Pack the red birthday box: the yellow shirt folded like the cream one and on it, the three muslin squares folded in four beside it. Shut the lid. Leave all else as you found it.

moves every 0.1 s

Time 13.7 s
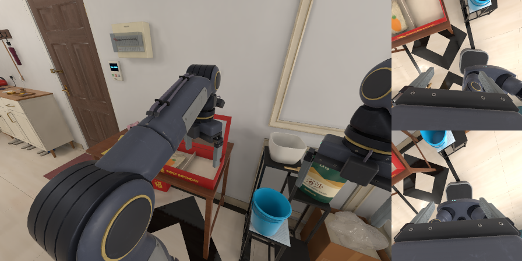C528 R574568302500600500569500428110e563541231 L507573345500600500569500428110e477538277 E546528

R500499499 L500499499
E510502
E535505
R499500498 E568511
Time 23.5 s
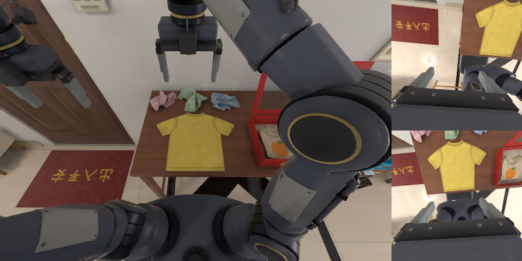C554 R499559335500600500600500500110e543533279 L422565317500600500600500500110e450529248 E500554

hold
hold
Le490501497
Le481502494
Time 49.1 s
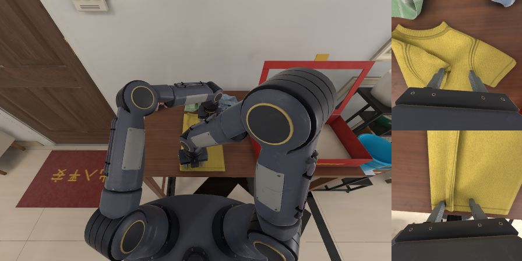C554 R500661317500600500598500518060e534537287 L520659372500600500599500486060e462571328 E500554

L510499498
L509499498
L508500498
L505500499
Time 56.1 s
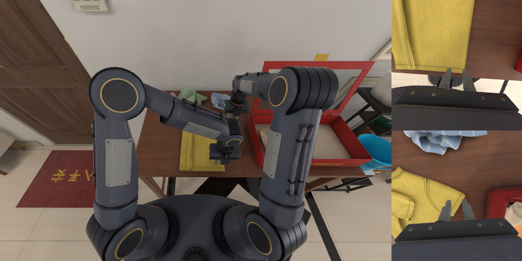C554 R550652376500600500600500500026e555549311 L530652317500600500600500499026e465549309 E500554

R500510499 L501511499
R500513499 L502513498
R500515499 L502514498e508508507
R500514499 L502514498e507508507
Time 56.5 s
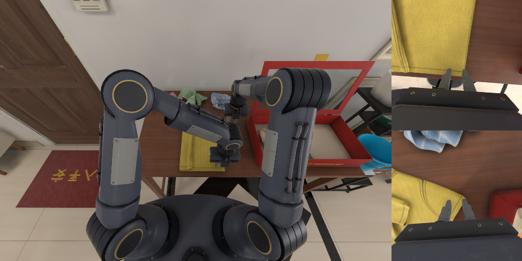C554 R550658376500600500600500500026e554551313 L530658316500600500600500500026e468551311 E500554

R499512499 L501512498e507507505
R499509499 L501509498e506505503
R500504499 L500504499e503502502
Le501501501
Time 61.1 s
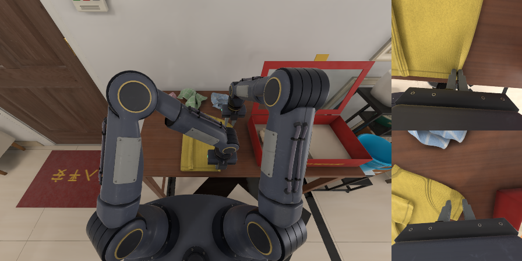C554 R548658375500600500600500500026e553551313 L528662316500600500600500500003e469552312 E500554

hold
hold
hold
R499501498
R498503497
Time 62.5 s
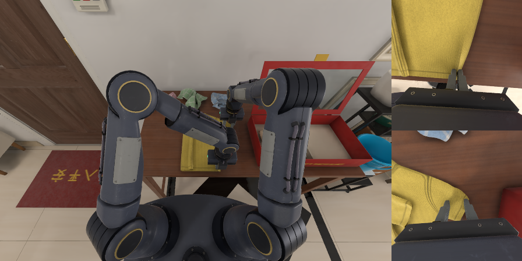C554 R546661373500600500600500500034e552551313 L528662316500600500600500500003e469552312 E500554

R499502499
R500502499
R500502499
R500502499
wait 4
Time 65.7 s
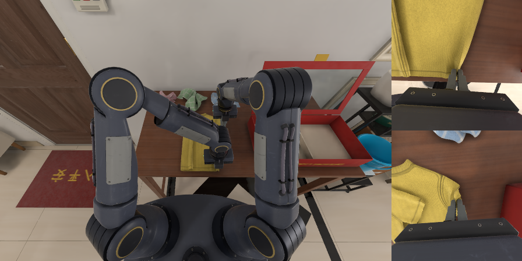C554 R539656373509600500600491499003e544550311 L527659316510600500600490500003e462550311 E500554

R485486499500499491500 L495493499500500492500
R481485499500500490500 L493493499500500490500
R476484499500500488500 L491493500500500488500
R472485500500500487500 L490493500500500488500
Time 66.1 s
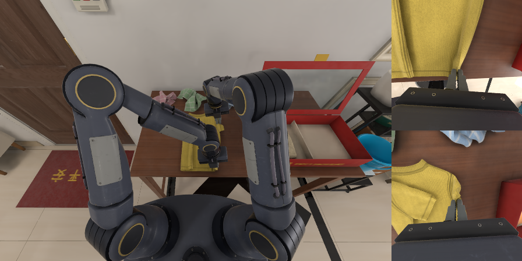C554 R531650373523597500597477500003e533550309 L524657316524597500597476500003e452548309 E500554

R471490500500500487500 L489495499500500487500
R471496499500500486500 L490498499500500486500
R473502499500500486500 L490501499500500486500
R474506499500500486500 L491502499500500486500
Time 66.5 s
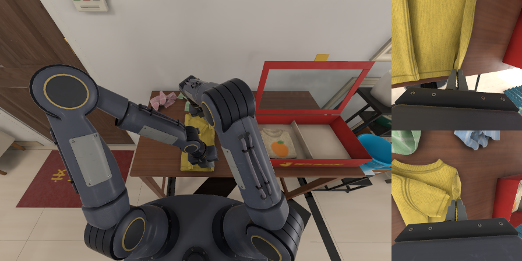C554 R519648373543591500591457500003e518557308 L520656316542591500591458500003e439548308 E500554

R476507499500500487500 L492502499500500486500
R480508499500500488500 L493501499500500488500
R484508499500500491500 L494502499500500491500
R487508499500500493500 L496503499500500493500
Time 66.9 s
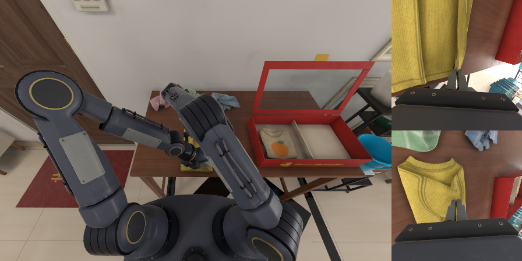C554 R510652373558582499582442500003e506569309 L517656316558582500582442500003e428553310 E500554

R490507500500500494500 L497502499500500494500
R491507499500500495500 L497502499500500495500
R493506499500500496500 L498502499500500496500
R494506499500499496500 L499502499500500496500
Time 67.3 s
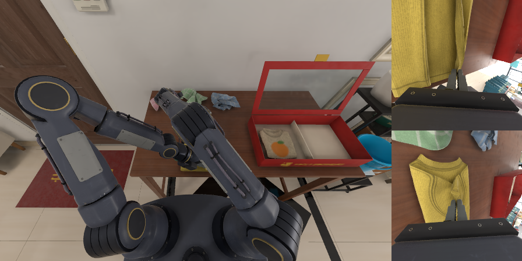C554 R505655373564577499577436500003e501576310 L515658316564577500577436500003e423557311 E500554

R496506499500500497500 L499501499500500496500
R496505499500500497500 L499501499500500497500
hold
hold
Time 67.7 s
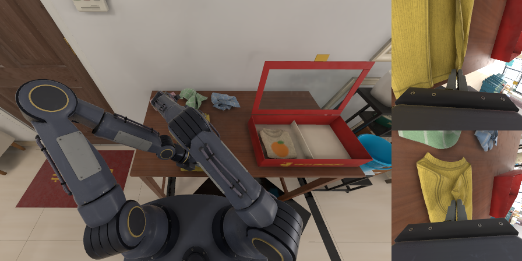C554 R504657373567574499574433500003e499580311 L515658316567574500574433501003e420560312 E500554

hold
hold
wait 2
R502500500 L502500499
hold
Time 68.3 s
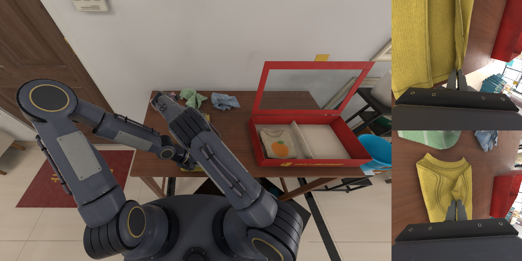C554 R504657373567574499574433500003e499580311 L515658316567574500574433500003e420560312 E500554

hold
R501499499
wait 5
R500498499501500502540 L501499499500500501540
R500497499501500504540 L500498499501500503540
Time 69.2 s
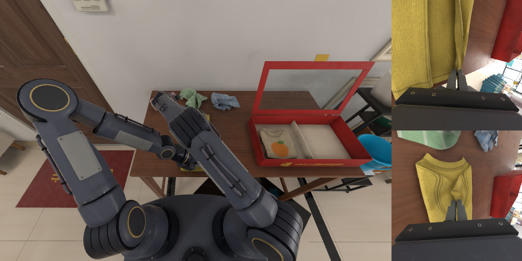C554 R504657373566575500575434500003e499579311 L515658316566575500575434501003e421559312 E500554

R499497499500500505540 L500498499501500505540
R499497499500500505540 L500498499500500506540
R500496499500500507540 L499497499500501507540
R500495499500500509540 L499496499500501508527
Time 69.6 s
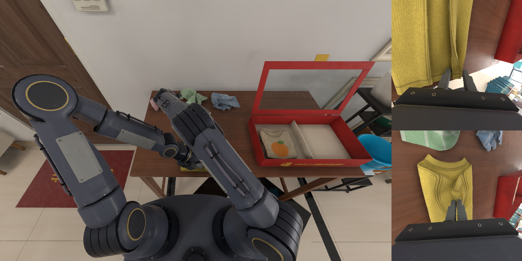C554 R503656373561579500579439500003e502575310 L514657316561579500579439500030e424555310 E500554

R500496499501500511540 L500497499500500511500
R500497499501500514540 L499498499500500515500e522486494
R503496499500500516527 L500497499500500516500
R504497500500500517500 L500497500501500517500
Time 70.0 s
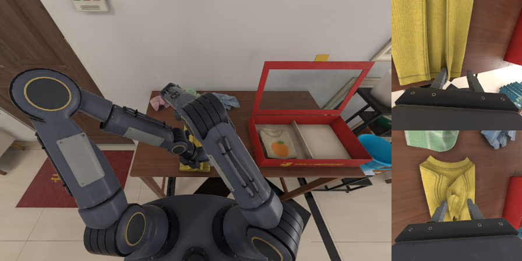C554 R503655373546589501589454500050e509566310 L514656316546589500589454499050e433549307 E500554

R504498500500500515500 L500498499501500515500
R503498499500500513500 L500498499500500513500
R503498499500500510500 L500499499500500510500
R503498499500500508500 L500499499500500508500
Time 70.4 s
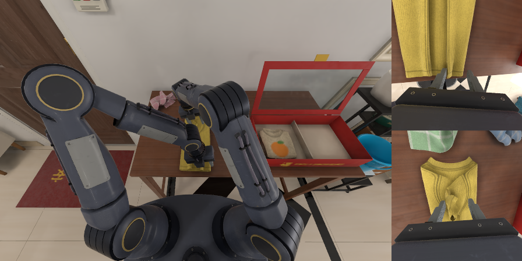C554 R504654373525597500597475500055e519559310 L514655316525597500597475500050e441546306 E500554

R502499499500500505500 L500499499500500505500
hold
hold
hold
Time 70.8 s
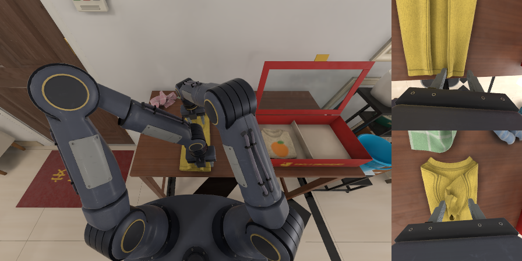C554 R505654373520598500598480500055e521558311 L513655316521598500598479500050e443546306 E500554

R500500500500499503500
R500501500500498506500
R500502500500497508500
R498503499500496509500
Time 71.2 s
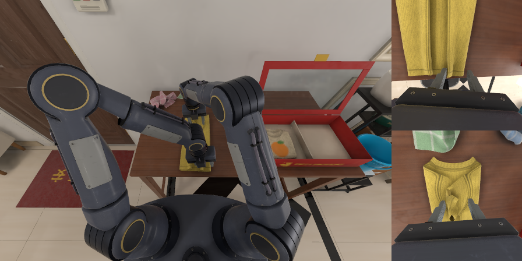C554 R505655373512599500599488503055e525556311 L513655316521598500598479500050e443546306 E500554

R498504500500495510500
R497504500499495510500
R497505500500497507500
R496506500
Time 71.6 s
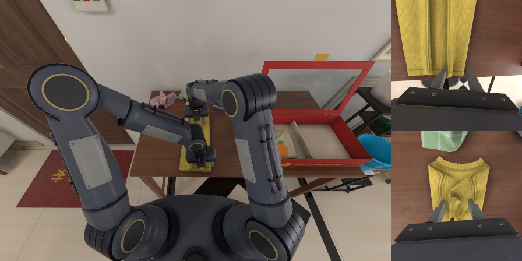C554 R503657373500600501600500509055e531555313 L513655316521598500598479500050e443546306 E500554

R493505499
R490503499
R486500498
R483498498
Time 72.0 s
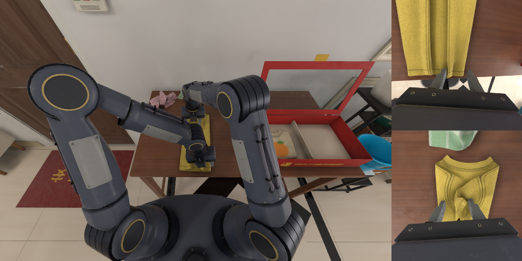C554 R499658373500600501600500508055e529557314 L513655316521598500598479500050e443546306 E500554

R482499498
R483500497
R483499498
R485499498
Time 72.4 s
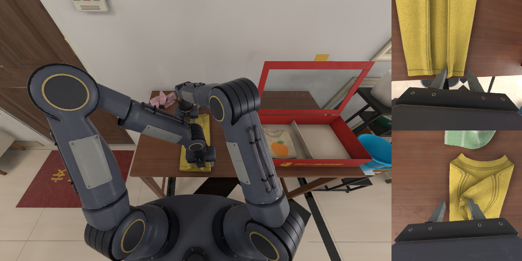C554 R490658373500600501600500509055e524559314 L513655316521598500598479500050e443546306 E500554

R487499498
R489499498
R490499498
R491500498
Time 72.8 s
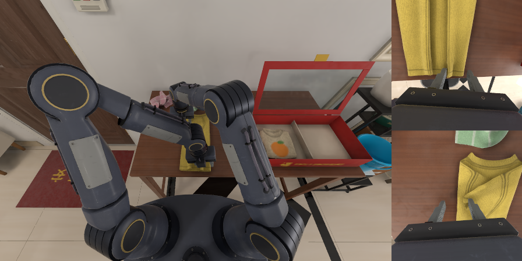C554 R486658372500600501600500509055e521560313 L513655316521598500598479500050e443546306 E500554

R492500498
R494499499
R497499499
hold
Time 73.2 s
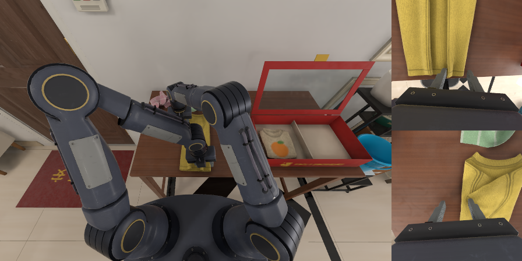C554 R484658372500600501600500508055e520561313 L513655316521598500598479500050e443546306 E500554

R500500499
hold
R500499499500500500491 L500499500500500500491
R501496499 L500497499501501500500
R501493499500499500500 L500494499501502500500
R501491499 L500492499501503500500
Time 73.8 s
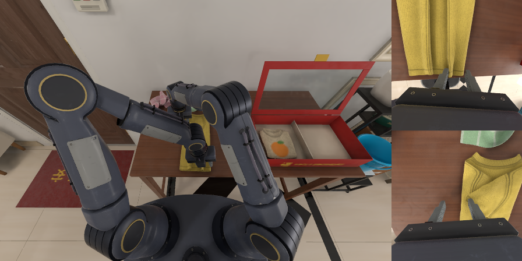C554 R484657372500600500600500509054e520561313 L513654316521598501598479498041e443546305 E500554

R501491499500498500500 L499491500500503500500
R501491499500498500494 L499491499500503500500
R501491499 L498491499501503500500
R502491499499498500500 L498491499501504500500
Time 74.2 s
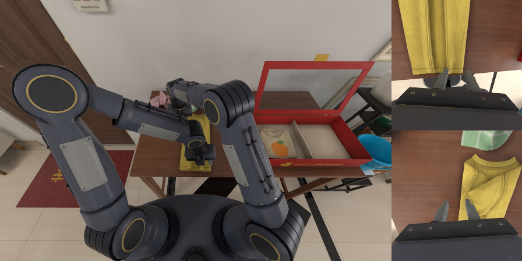C554 R484653372500600500599500511040e521559312 L513651316521598500598479493041e440545303 E500554

R503490499 L497490499501504500500
R503490499500498500500 L497490500501504500500
R503490498500498500500 L496491499501504501500
R504490498500497500500 L495492500501505501500
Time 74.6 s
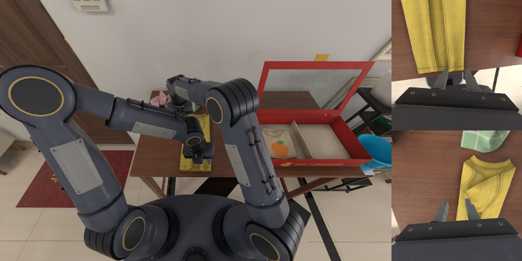C554 R485649372500600499599500514040e523558312 L511647316521598500597479487041e437544301 E500554

R505491499500497500500 L494494500501506500500
R508492498501493501500 L492495500502509500500
R512492496501489502500 L489496499503512500500
R519493494501487503500 L485497499503514500500
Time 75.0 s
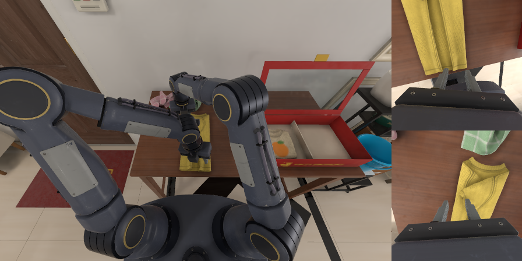C554 R488646371499600500597501525040e527554310 L507644316521598500594480474041e433543299 E500554

R526492493501486503500 L480498500503515500500
R534492492501485502500 L476497501503516500500e477502490
R539492490501484502500 L471497501504517500500e475502486
R543493487501484503500 L468498501504518500500e476501481
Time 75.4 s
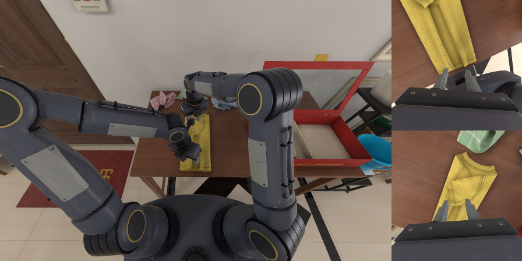C554 R499644368495600501590504543040e540548307 L499644316521598500587481454041e423544293 E500554

R545493486501484503500 L468498500504518501500e479500478
R545494485501484502500 L470498500504518501500
R543494483501483502500e533489484 L470498501504519500500
R537495482501483503500e529490484 L474498501504519500500
